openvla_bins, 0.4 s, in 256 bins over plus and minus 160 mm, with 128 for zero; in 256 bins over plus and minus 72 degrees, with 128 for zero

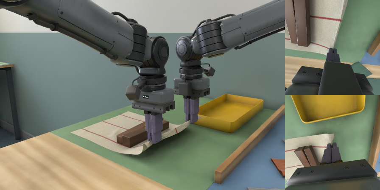R 149 69 763, 5 98 22, 76 10 -64, 6. L 30 104 626, 5 97 22, 76 10 -64, 2. Base. Camera 315, -1 -97 -25

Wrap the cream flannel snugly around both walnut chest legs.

91 86 150 121 130 121 12 89 85 151 122 131 121 0 128 128 128
